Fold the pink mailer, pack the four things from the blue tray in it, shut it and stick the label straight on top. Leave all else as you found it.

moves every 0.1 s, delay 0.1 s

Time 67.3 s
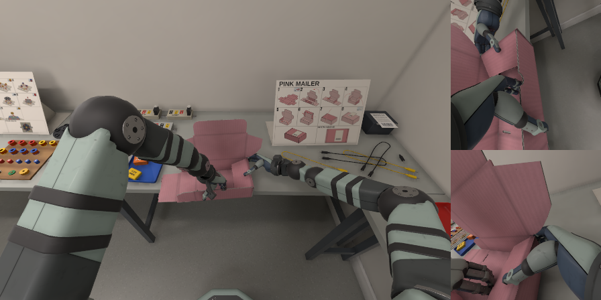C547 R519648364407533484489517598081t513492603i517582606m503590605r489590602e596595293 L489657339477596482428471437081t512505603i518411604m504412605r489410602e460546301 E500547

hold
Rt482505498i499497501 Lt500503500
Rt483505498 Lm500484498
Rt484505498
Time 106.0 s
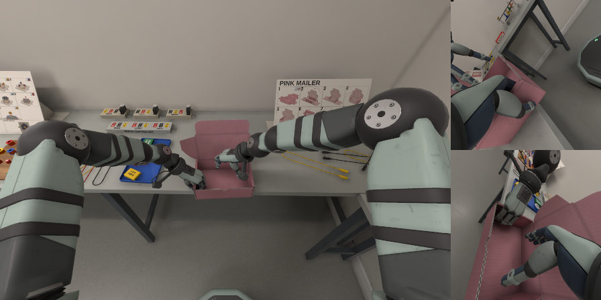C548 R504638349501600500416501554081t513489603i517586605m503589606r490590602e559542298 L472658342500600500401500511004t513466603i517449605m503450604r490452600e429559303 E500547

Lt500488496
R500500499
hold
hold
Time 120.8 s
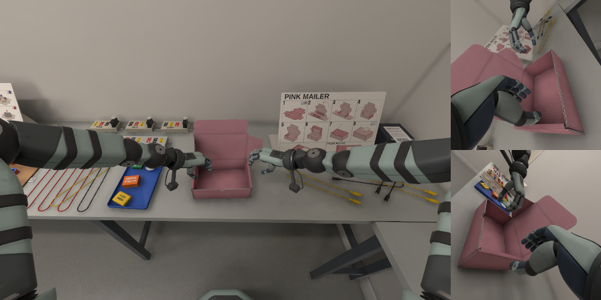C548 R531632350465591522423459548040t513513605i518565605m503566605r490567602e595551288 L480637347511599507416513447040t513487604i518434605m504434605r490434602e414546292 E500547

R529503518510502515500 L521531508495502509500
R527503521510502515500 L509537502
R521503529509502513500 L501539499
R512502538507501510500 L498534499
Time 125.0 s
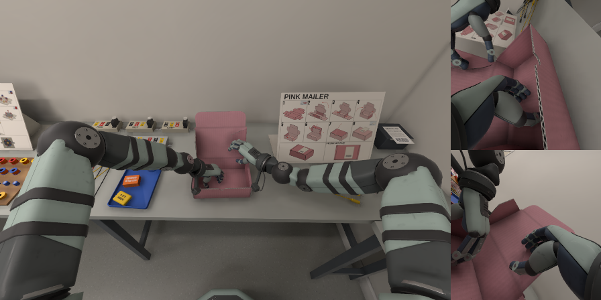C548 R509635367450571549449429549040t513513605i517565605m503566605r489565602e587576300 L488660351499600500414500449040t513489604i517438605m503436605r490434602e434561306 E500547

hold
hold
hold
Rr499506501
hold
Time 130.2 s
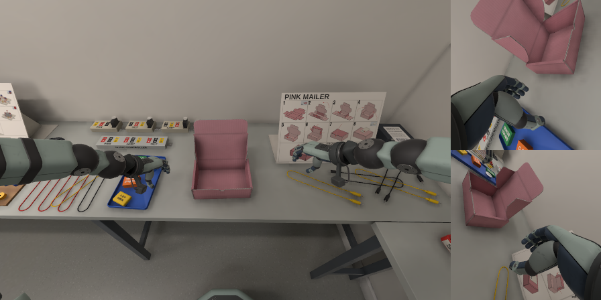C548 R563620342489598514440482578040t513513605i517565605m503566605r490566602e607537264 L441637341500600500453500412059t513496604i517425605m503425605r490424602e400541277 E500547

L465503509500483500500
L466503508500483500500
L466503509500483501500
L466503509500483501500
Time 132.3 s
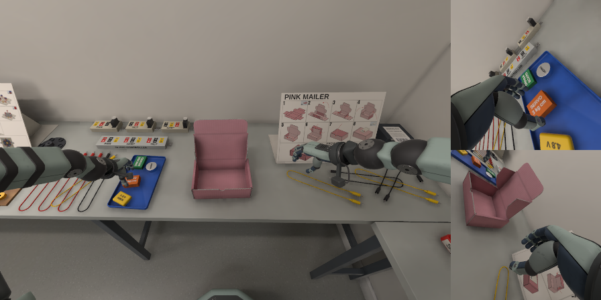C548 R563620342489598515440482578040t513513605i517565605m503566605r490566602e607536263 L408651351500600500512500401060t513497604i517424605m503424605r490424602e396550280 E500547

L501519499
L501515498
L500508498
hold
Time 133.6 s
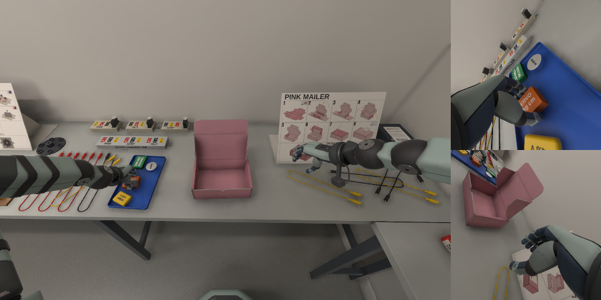C548 R563620342489598515440482578040t513513605i517565605m503566605r490566602e607536263 L408659351500600500513500401039t513488604i517436606m503436605r490436602e397556284 E500547

Lt500489499i500503500m500501500r500501500
Lt500488498i500506499m500503499r500502499
L500498499t500488498i500508499m500504499r500503499
L500491499m500505499
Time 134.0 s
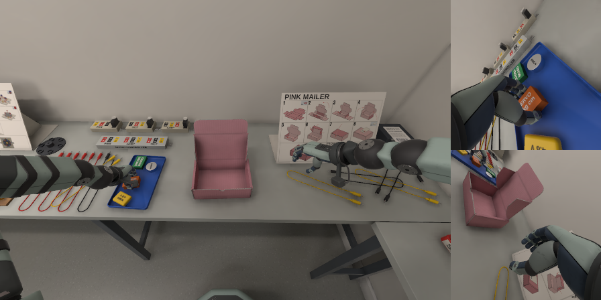C548 R563620342489598515440482578040t513513605i517565605m503566605r490566602e607536263 L408659351500600500513500401038t513486604i518436606m503435605r489436602e397556284 E500547

L500483499
L500479499m500503500
L500480499t500488498
L500487499
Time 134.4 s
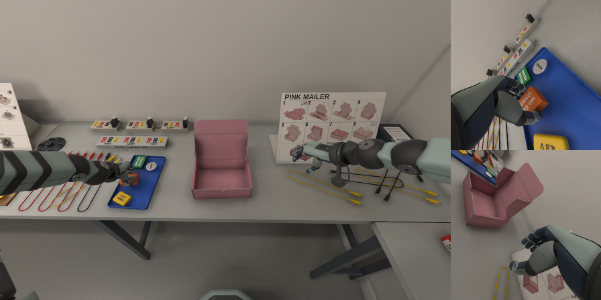C548 R563620342489598515440482578040t513513605i517565605m503566605r490566602e607536263 L408653351500600500513500401037t513486604i518436606m503436605r489437602e396552281 E500547

hold
hold
hold
L506481498500503500500
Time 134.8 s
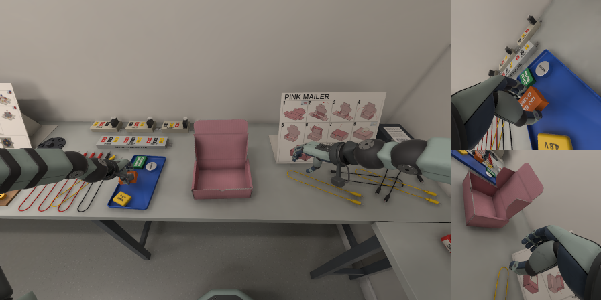C548 R563620342489598515440482578040t513513605i517565605m503566605r490566602e607536263 L408651351500600500513500401037t513486604i518436606m503436605r489437602e396551280 E500547

L513465495500507500500
L523470492500512500500
L530485489500515500500
L533493490500517500500
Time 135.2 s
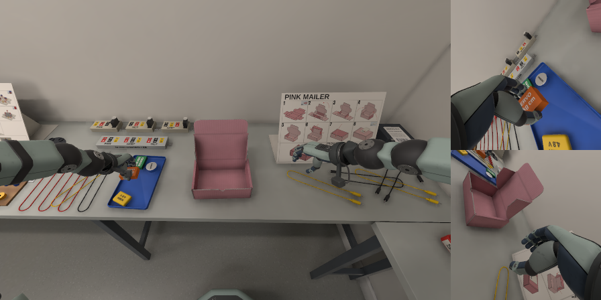C548 R563620342489598515440482578040t513513605i517565605m503566605r490566602e607536264 L415640349500600500499500400037t513486604i518436606m503436605r489437602e396544276 E500547

L533496490500518500500e502498500
R500500499 L534496490500518500500e502499501
L533496489500517500500
L533495489500517500500
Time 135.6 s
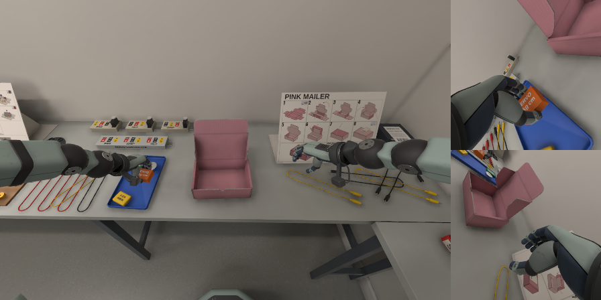C548 R563620342489598514440482578040t513513605i517565605m503566605r490566602e607536263 L430638345500600500473500404037t513486604i518436606m503436605r489437602e398542275 E500547

L533496489500518500500
L534496489500518499500
L534496489500517499500
L538497490500517500500
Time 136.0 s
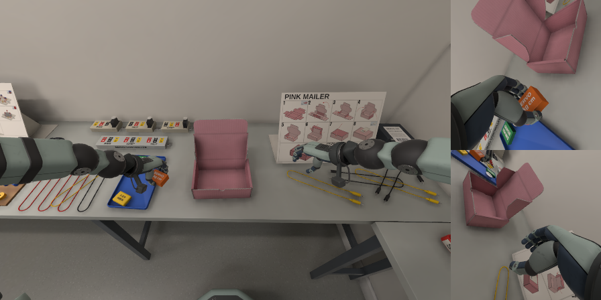C548 R563620342489598515440482578040t513513605i517565605m503566605r490566602e607536263 L445637340500600501448501415037t513486604i518436606m503436605r489437602e401540277 E500547

L542497492500515500500
L547499494499511500500
L549500498500507500500
L550501502t499488498r501502500
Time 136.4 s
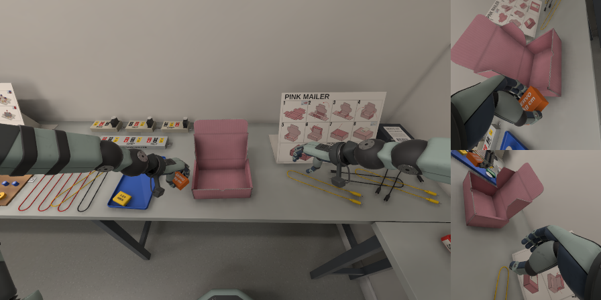C548 R563620342489598515440482578040t513513605i517565605m503566605r490566602e607536263 L464636338500600500432500427037t513486604i518436606m503436605r489437602e410538284 E500547

L550502506
L549502509500500499500e537507521
L548501511e537509519
L547501513e539509516
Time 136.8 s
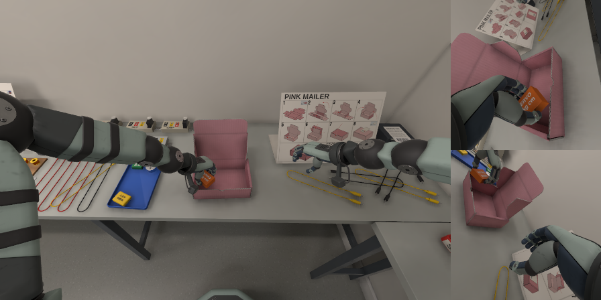C548 R563620342489598515440482578040t513513605i517565605m503566605r490566602e606536263 L486637341500600500431500428037t513486604i518436606m503436605r490437602e426539293 E500547

L546504513e540513515
L537517513
L526530512
L514540509
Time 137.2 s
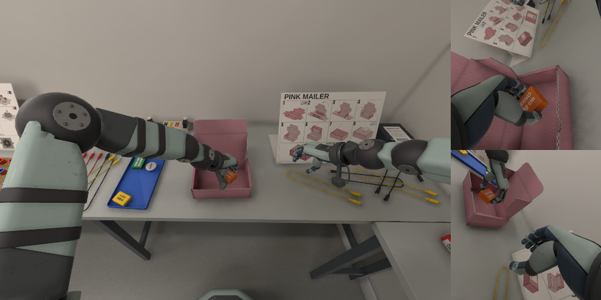C548 R563620342489598515440482578040t513513605i517565605m503566605r490566602e606536263 L504643347500600500431500428037t513486604i518436606m503436605r490437602e442545300 E500547

L505542506
L502531503
L500519500t500491499i500505499
L499507499t500497500i500502500m500501500r500501500
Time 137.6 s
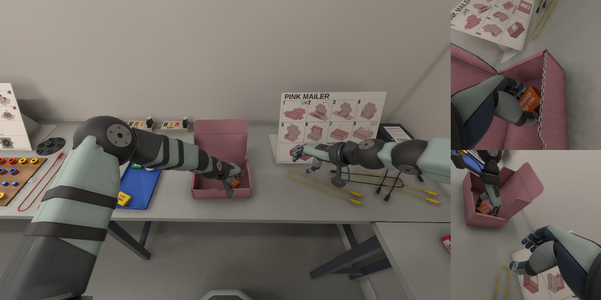C548 R563620342489598514440482578040t513513605i517565605m503566605r490566602e606536263 L507659350500600500431500428037t513486604i518436606m503436605r490437602e449558305 E500547

Lt500501500i500499500m500499500r500499500
hold
Li500499500m500499500r500498500
Lt500501500i500499500m500499500
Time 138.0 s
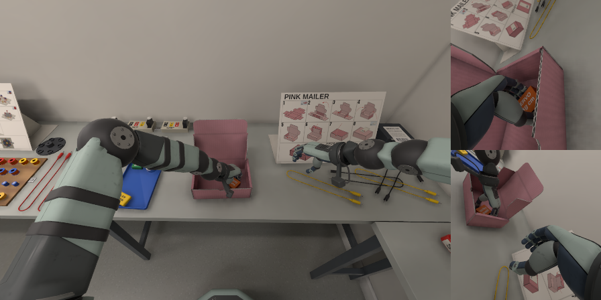C548 R563620342489598515440482578040t513513605i517565605m503566605r490566602e606536263 L507660350500600501431500428041t513488604i518435606m503435605r490436602e449560305 E500547

Lt500503500i500497500m500497500r500497500
Lt500507500i500493500m500493500r500493500
Li500493500m500493500r500492500
hold
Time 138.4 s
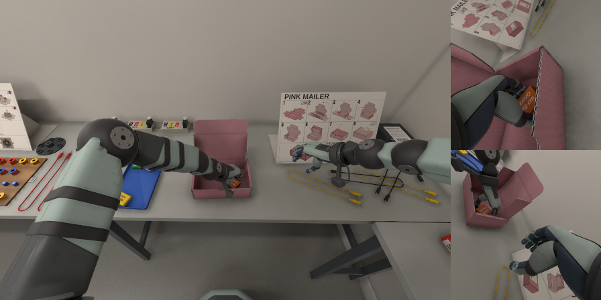C548 R563620342489598515440482578040t513513605i517565605m503566605r490566602e606536263 L507660350500600501431500428049t513492605i518430606m503430606r490430603e449560305 E500547

hold
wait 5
L498500499
hold
hold
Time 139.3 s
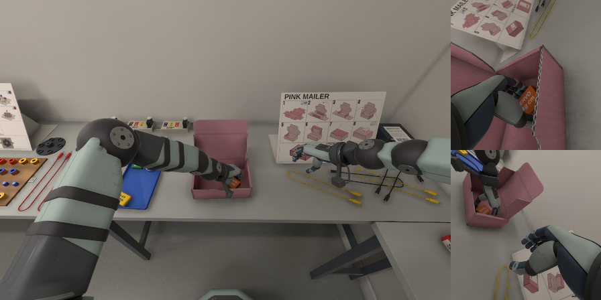C548 R563620342489598515440482578040t513513605i517565605m503566605r490566602e606536263 L507660350500600501431500428055t513495604i518427606m503427605r490426602e449560305 E500547

hold
L499483498
L498466497
L495456494
L489454489t500497500i500501500m500502500r500501500
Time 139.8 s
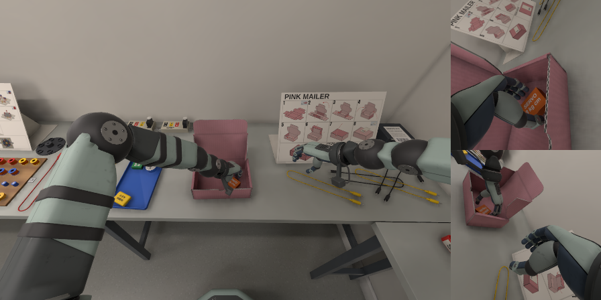C548 R563620342489598514440482578040t513513605i517565605m503566605r490566602e606536263 L507653350500600501431500428055t513495604i518427606m503427605r490426602e448554303 E500547

L475466486t500499500i500499500m501500500r500504500e473473486
L462480485t500494500i500502500m500502500
R498499500499500499500 L453490485t500498500i500500499r500501500
L450495485t500498500i500503500m500502500r500501500
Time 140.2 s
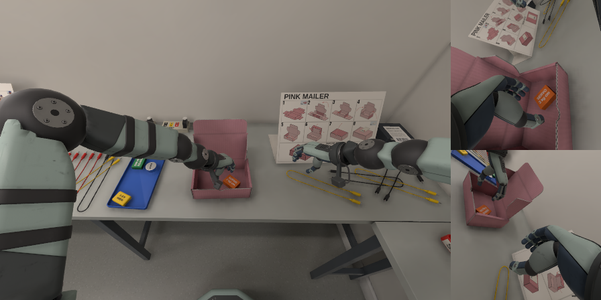C548 R563620342489598515440482578040t513513605i517565605m503566605r490566602e606536263 L496638345500600501431501428053t513493604i518427606m503428605r490429602e436542297 E500547

L450497486t500496500m500502500
L450497488t499500500
L449497491t500501500
L448498494500499501500e462502479
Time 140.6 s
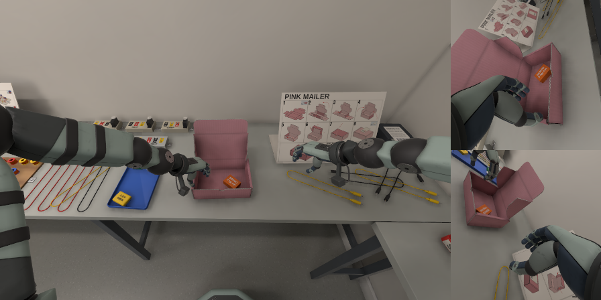C548 R563620342490599514439483578040t513513605i517565605m503566605r490566602e606536263 L475636339501600501431501428047t513489605i518430606m503430606r490430603e419538289 E500547

L447499495500498501500e465504478
L449500496500496500500e469505477
L449502496500493500500e471507477
L449504496500492501500
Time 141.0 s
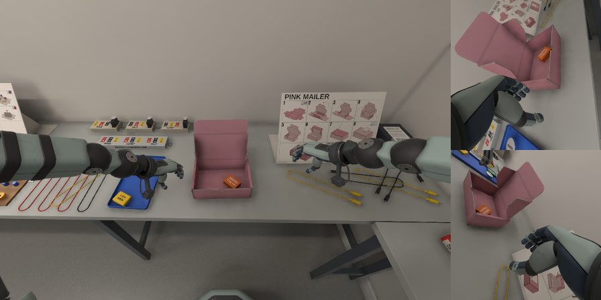C548 R563620342490599514439483578040t513513605i517565605m503566605r490566602e606536264 L453636337500600501433501426048t513491604i518430606m503430606r490430603e403539279 E500547

L448504497500491501500
L448505497499491500500
L449505497500491500500
L450505496500490500500
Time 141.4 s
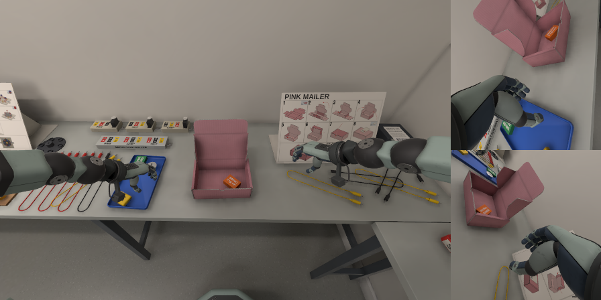C548 R563620342490599514439483578040t513513605i517565605m503566605r490566602e606536264 L430638336500600500443500418048t513491604i518430606m503430606r490430603e392543269 E500547

L450504496500490500500
L452504496500491501500
L470502497500495501500e492507490
hold
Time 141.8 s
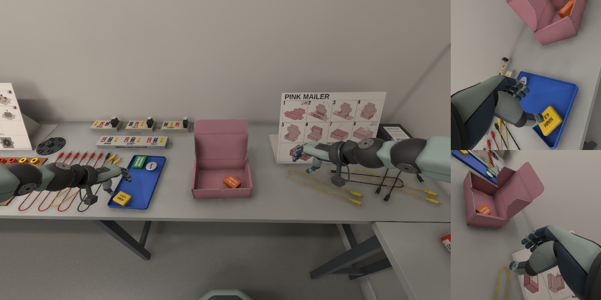C548 R563620342490599514439483578040t513513605i517565605m503566605r490566602e607536264 L408641334500600500456500410048t513491604i518430606m503430606r490430603e386546260 E500547

hold
hold
hold
hold
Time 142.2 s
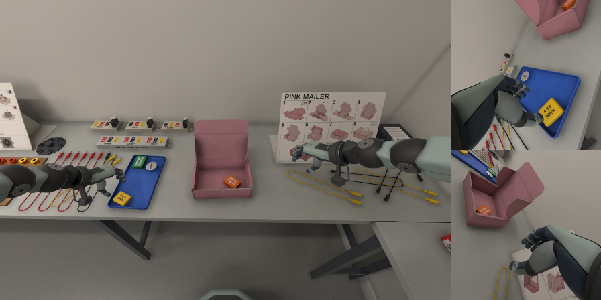C548 R563620342490599514439483578040t513513605i517565605m503566605r490566602e606536264 L406641334500600500457500410048t513491604i518430606m503430606r490430603e384547259 E500547

hold
L501499499
hold
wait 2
L499521495r500502500
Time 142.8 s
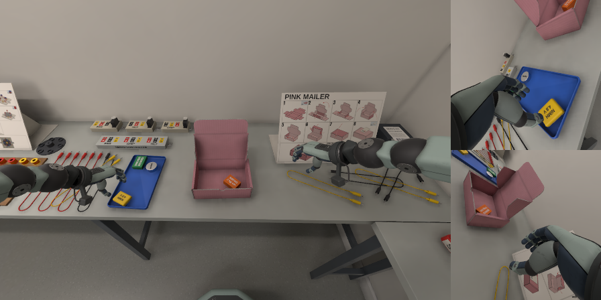C548 R563620342490599514439483578040t513513605i517565605m503566605r490566602e606536264 L406641334500600500457500410048t513491604i518430606m503430606r490430603e385547259 E500547

L497540492t500495500i500502500m500502500
L497538494t500499500i500501500
L499524498t500497500i500501500
L501514500t500501500i500501500
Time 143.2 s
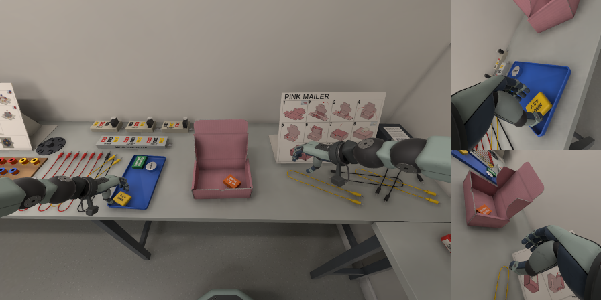C548 R563620342490599514439483578040t513513605i517565605m503566605r490566602e607536264 L405653333500600500457500410045t513489605i518431606m503432606r490432603e383554263 E500547

L503508502
L503505503
L502507502t501498500
L500508501t501494500i500503500m500504500r500504500
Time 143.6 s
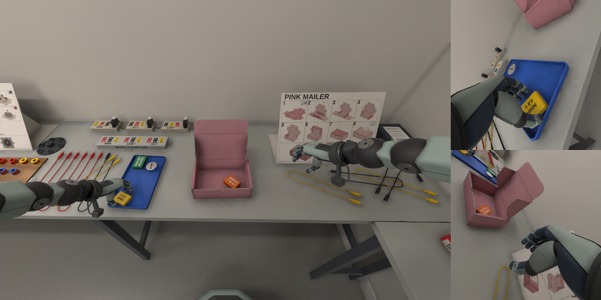C548 R563620342490599514439483578040t513513605i517565605m503566605r490566602e606536264 L406657334500600500457500410049t512493604i518432606m503432606r490432603e383557267 E500547

Lt501489501i500505500m500506500r500505500
Lt501485501i500505500r500505500
Lt501486501i500506500m500506500r500506500
Lt501488500i500505500
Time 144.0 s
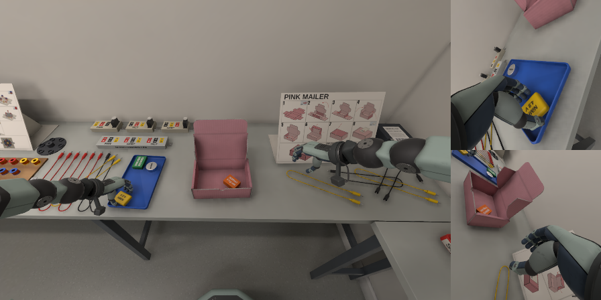C548 R563620343490598514439483578040t513513605i517565605m503566605r490566602e606536265 L406658335499600500457499410047t511496605i518436606m503437606r490436603e384557269 E500547

Lt501490500
Lt501497500i500503499m500501499
L499507498t502489500i500506499m500503499
Lt502482499i500509498m500505499
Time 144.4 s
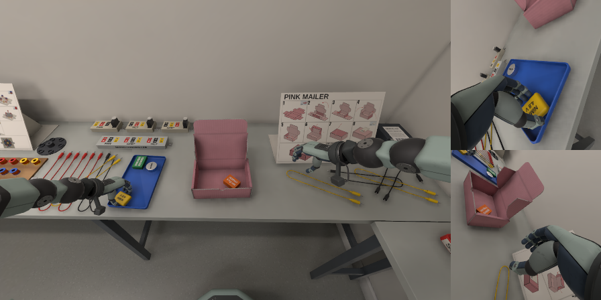C548 R563620343490599514439483578040t513513605i517565605m503566605r490566602e606536265 L406658335499600499457499410042t511496605i518441605m503441605r490441603e384557269 E500547

Lt502480499m500505499
Lt502484499i500505499m500502499r500506500
Lt501491500i500503500m500502500r500509500
L499503497
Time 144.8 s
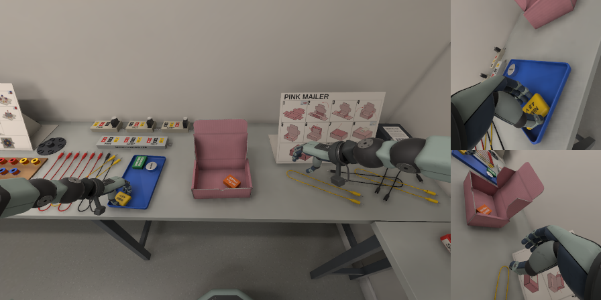C548 R563620343490599514439483578040t513513605i517565605m503566605r490566602e606536265 L406657335499600499457499410035t512493605i518445605m503445604r490442603e384557269 E500547

L498494497
L499486497i499504499r500502499
L500480498t501491499i499500499m500498500r500495499
L500482498t500493500i500494501m500495501r500492500
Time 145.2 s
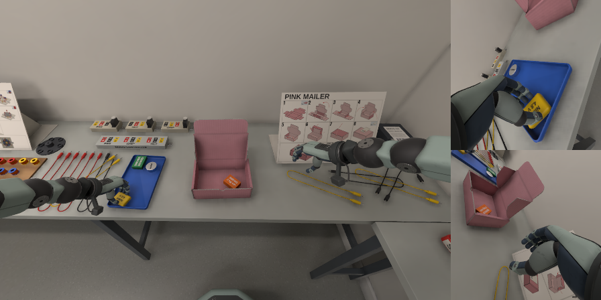C548 R563620342490599514439483578040t513513605i517565605m503566605r490566602e607536264 L406655334500600500457500410027t512487605i518448605m503446605r490449602e384555265 E500547

hold
Lm500497500
Li500498500
Lt500499500i500500499m500501500
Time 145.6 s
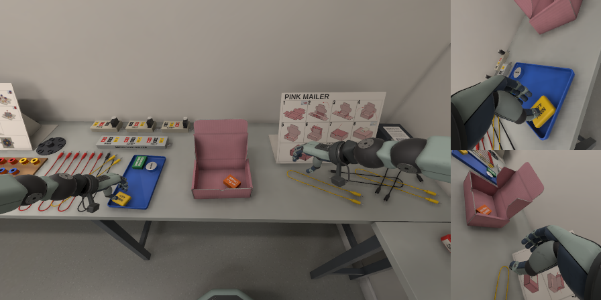C548 R563620342490599514440483578040t513513605i517565605m503566605r490566602e606536264 L406651334500600500457500410026t513480605i518442606m503442605r490442602e384553264 E500547

L499500499t500503500i500497500m500497500r500497500
L497501499t500507500i500493500m500494500r500493500
L496503499t500510500i500490500m500490500r500490500
L496504499t500511500i500489500m500489500r500489500
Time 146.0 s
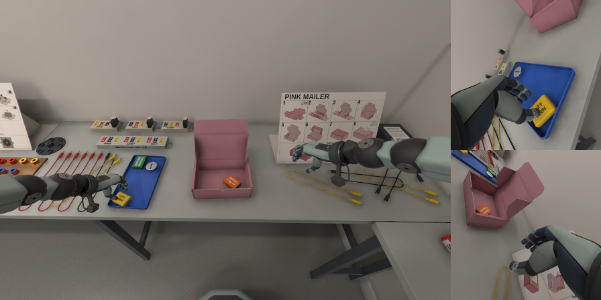C548 R563620342490599514439483578040t513513605i517565605m503566605r490566602e606536264 L405651334500600500457500410031t513482605i518439605m503439605r490439603e384553264 E500547

L496503500
L496502500500499500500m500496500
L496503499
L496503499
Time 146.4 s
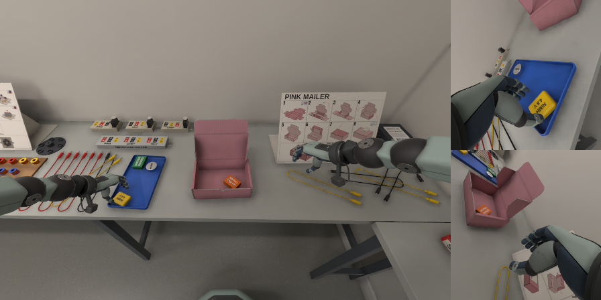C548 R563620342490599514439483578040t513513605i517565605m503566605r490566602e607536264 L403653335500600500457500410051t512492605i518429605m503429605r490428603e384554264 E500547

L496503499
L496503500
hold
L499500499
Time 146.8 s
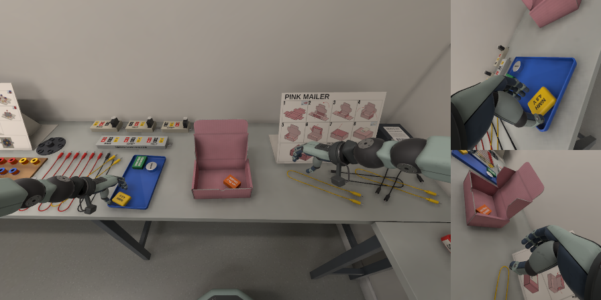C548 R563620342490599514439483578040t513513605i517565605m503566605r490566602e606536264 L401655335500600500458500409052t513493605i518428605m503428605r490428603e383556264 E500547

hold
hold
L501503499
L501508499
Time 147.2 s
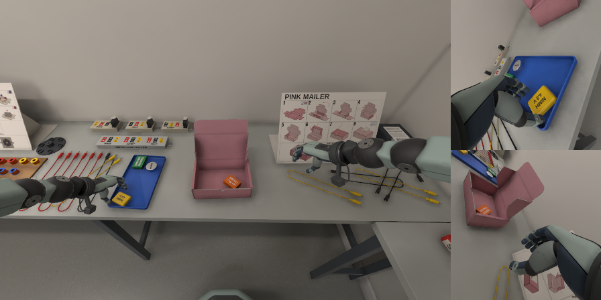C548 R563620342490599514439483578040t513513605i517565605m503566605r490566602e606536264 L401655335500600500458500409052t513493605i518428605m503428605r490428603e383556264 E500547

L501510500
L501509500
L500507498t500497500i500502500m500502500r500501500
L499507497t500492500i500505500m500505500r500505500
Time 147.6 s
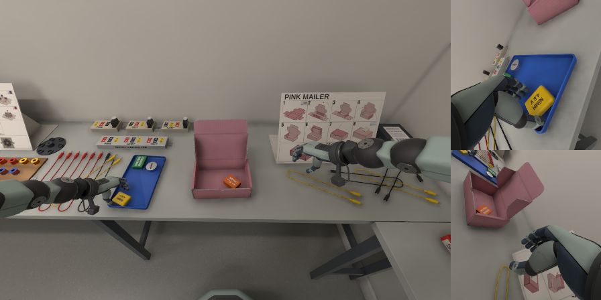C548 R563620342490599514439483578040t513513605i517565605m503566605r490566602e606536264 L401658336500600500458500409055t512496604i518428605m503428605r490428603e383558267 E500547

Lt501489500i500508500m500509500r500508500
Lt501487500i500510500m500510500r500510500
Lt501487500i500505500m500505500r500505500
L499507498t501487500i500505500m500505500r500506500
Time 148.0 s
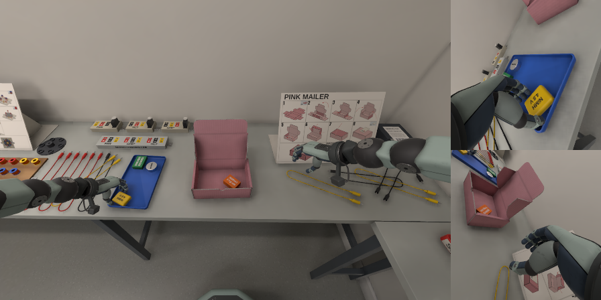C548 R563620343490599514439483578040t513513605i517565605m503566605r490566602e606536265 L401658336499600499458499409044t512495604i518437605m503438605r490437603e384557268 E500547

Lt501487500i500501500
hold
Lm500501500
hold
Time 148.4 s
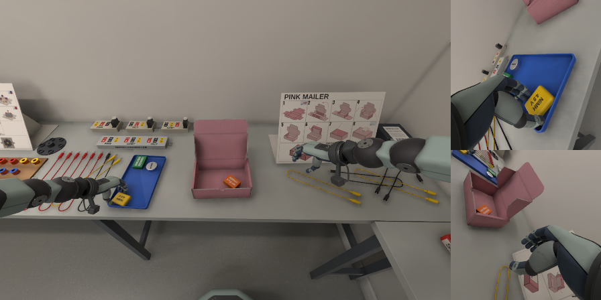C548 R563620343490599514439483578040t513513605i517565605m503566605r490566602e606536265 L401658336499600499458499409042t512495605i518439606m503441605r490441603e384557268 E500547

hold
Lt501486500
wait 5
Lt501495500i500503500m500502500r500503500
Lt501490499i500505499m500503499r500505500
Li500505499
Lt501488499i500504499m500502499
